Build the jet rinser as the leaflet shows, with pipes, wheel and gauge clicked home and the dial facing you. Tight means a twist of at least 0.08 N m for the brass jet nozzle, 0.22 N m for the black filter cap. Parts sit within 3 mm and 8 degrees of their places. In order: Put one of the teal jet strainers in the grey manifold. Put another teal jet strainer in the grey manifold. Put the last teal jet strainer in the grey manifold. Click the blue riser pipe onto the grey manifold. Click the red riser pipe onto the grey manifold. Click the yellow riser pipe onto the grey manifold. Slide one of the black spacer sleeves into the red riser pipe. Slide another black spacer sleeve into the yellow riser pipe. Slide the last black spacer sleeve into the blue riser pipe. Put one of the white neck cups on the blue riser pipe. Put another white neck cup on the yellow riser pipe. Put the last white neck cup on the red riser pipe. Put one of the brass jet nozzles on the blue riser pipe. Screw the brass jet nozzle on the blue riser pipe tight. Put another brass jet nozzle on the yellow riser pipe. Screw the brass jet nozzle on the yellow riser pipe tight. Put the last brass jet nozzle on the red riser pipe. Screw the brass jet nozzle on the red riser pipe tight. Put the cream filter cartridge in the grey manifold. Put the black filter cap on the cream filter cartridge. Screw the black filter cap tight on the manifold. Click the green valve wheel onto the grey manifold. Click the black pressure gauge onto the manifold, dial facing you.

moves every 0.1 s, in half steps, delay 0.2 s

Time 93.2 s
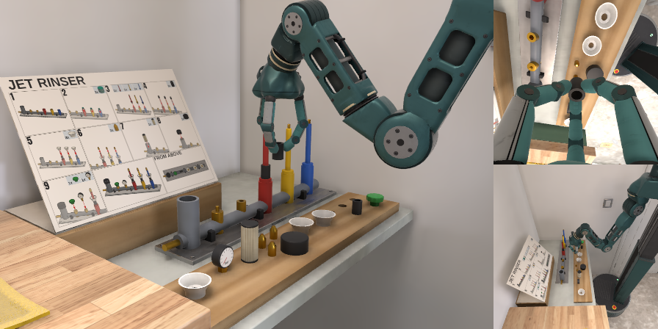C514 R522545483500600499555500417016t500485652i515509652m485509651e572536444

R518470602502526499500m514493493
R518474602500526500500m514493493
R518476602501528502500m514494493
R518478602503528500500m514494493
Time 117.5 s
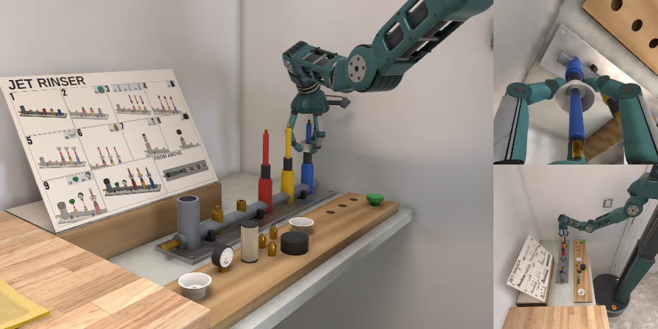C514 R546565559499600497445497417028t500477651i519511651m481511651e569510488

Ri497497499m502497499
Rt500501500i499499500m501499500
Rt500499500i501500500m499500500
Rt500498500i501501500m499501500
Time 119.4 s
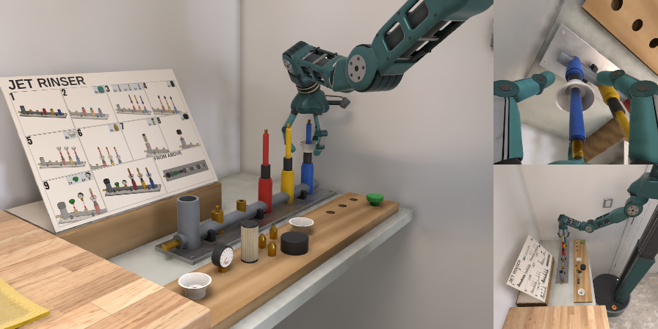C514 R546565559499600497445497417065t500459652i535520652m465520653e568510488

R500452500e500454500
R502446499e500454500
R502448499e500456500
R500454500e500456500
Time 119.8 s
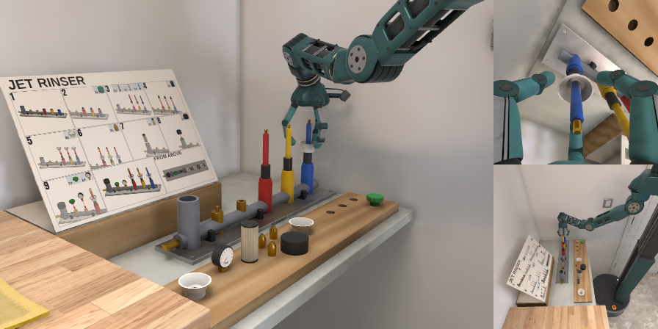C514 R546557559499600497445497417065t500459652i535520652m465520653e568502488

R500458500e500456500
R498456501e500454500
R500458500e500456500
R500468500e500458500
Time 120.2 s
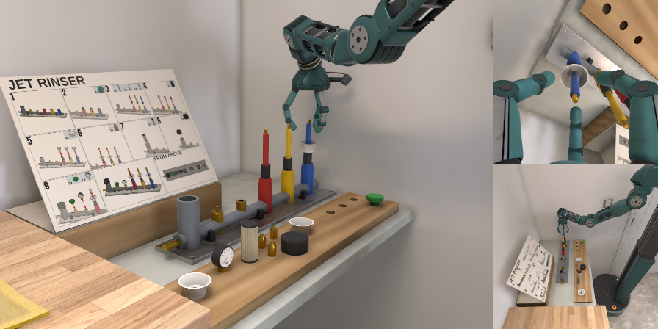C514 R546548559499600497445497417065t500459652i535520652m465520653e568493488

R500484500e500472500
hold
hold
hold
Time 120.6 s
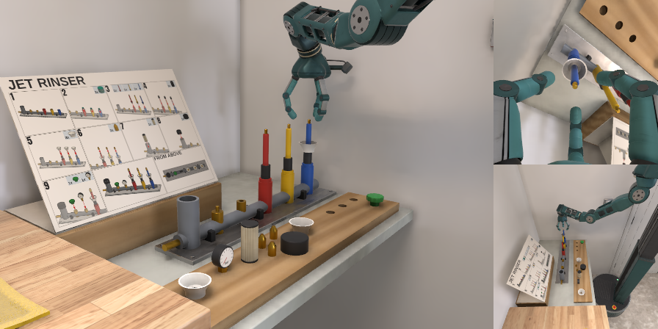C514 R546542559499600497445497417065t500459652i535520652m465520653e568487488

R500498500
R500496497m501500500
R501484489
R502472477
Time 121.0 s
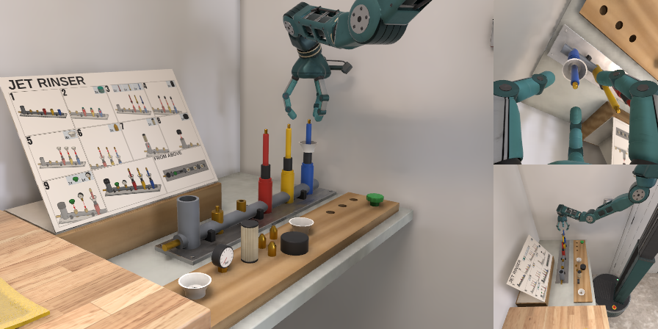C514 R546542559499600497445497417065t500459652i535520652m465520653e569487488

R503474451500498500500
R504488424
R506510404500498500500
R505524400500498500500
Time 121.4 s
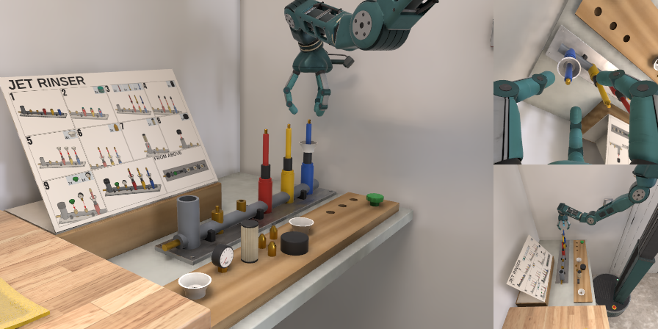C514 R547538552499600497445497416064t500459652i535520652m465520653e570495481

R503534398499498498500
R500540401499498498500
R497546406499498498500
R494550409500496500500
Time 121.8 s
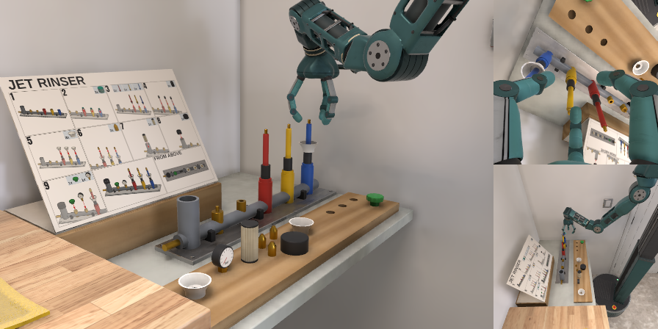C514 R548543532499600498446498416064t500459652i535520652m465520653e575507465

R489552410
R484554412500498500500
R479558416500498500500
R476562418
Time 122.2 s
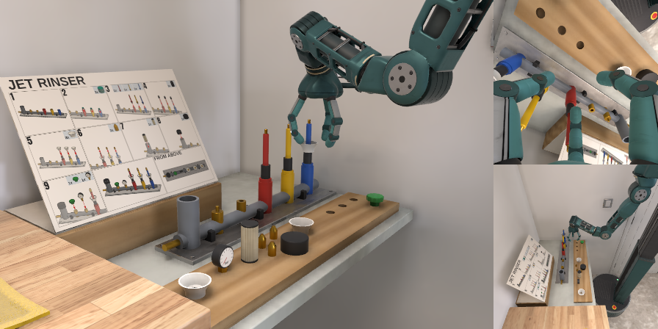C514 R546553513499600499448499415064t500459652i535520652m465520653e580514450

R473564421500498500500
R471566422
R471568428500498500500
R470570434500498500500
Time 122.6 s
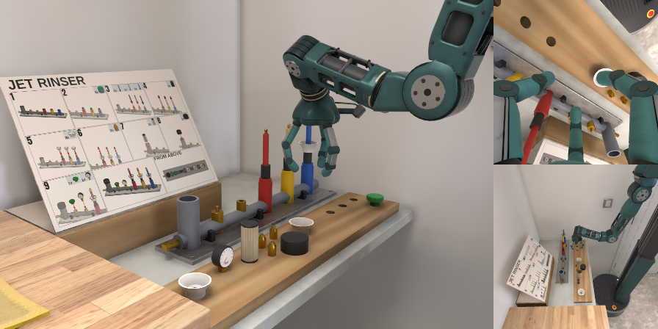C514 R541566497500600499449499414064t500459652i535520652m465520653e584517441

R476562450500498500500
R483548467500498500500
R491528484
hold
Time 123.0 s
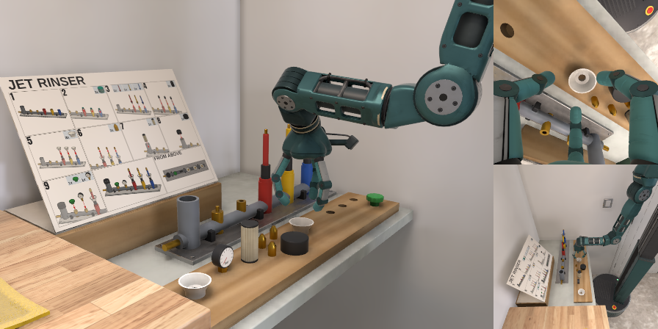C514 R536579484500600500450500413064t500459652i535520652m465520653e585517437

hold
hold
hold
R500520500
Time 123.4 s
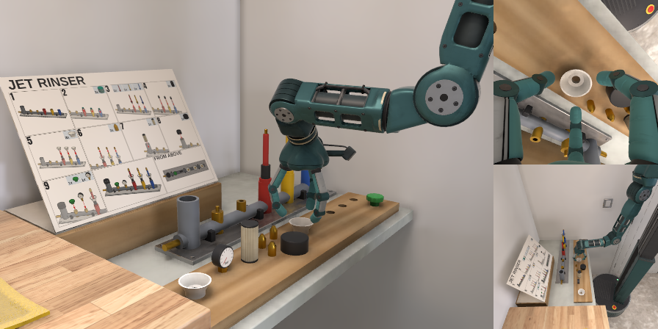C514 R535581483500600500451500413064t500459652i535520652m465520653e584517437

R498540501
R500544500
R500530500
R500516500
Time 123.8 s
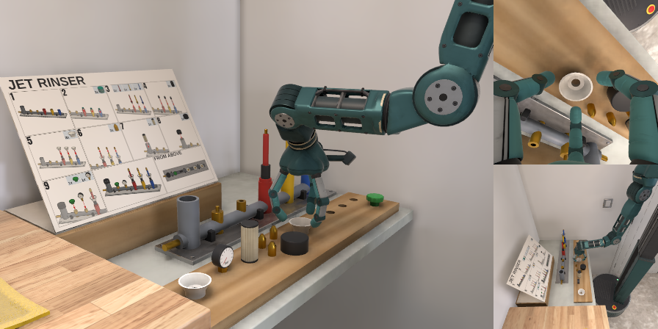C514 R535585483500600500451500413064t500459652i535520652m465520653e584517438

hold
hold
hold
Rt500505500i496498500m505497500
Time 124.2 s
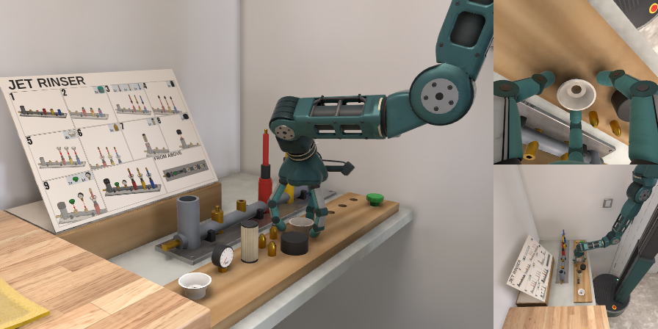C514 R535589483500600500451500413064t500459652i535520652m465520653e583517438

hold
Ri496498500
Rt500504500i496498500m505497500
Rt500504500i496498500m505497500
Rt500504500i496498500m505497500
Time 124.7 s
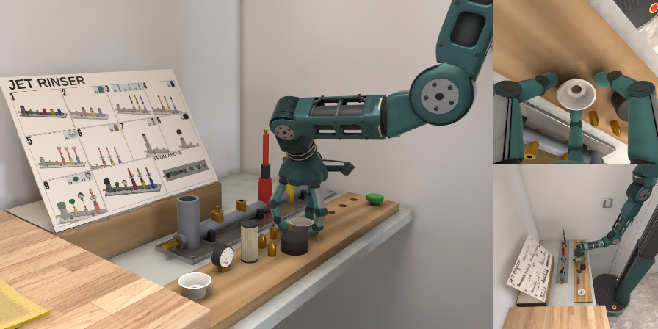C514 R535589483500600500451500413055t500464652i532518652m470517653e583517438

Rt500504500i496498500m505497500
Rt500504500i496498500m505497500
Rt500504500i496498500m505497500
Rt500504500i496498500m505497499
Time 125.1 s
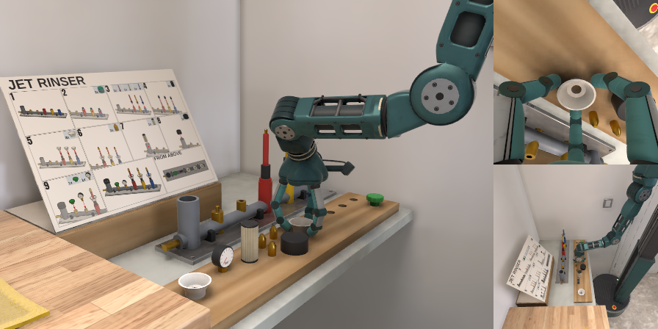C514 R535589483500600500451500413043t500469652i527516652m476514653e583517438

Rt500504500i496498500m505497499
Rt500504500i501501500m500500499
Rt500502500i497498499m503498499
Rt500504498i492496497m508496497
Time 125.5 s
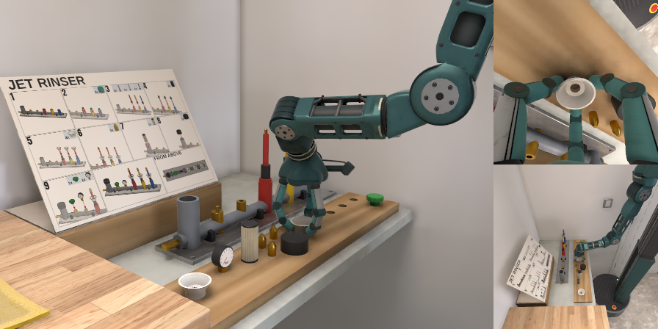C514 R535589483500600500451500413035t500473652i524514653m480512653e583517438

Rt500507497i487493495m512493495
Ri489494496
R500496500
R500488500
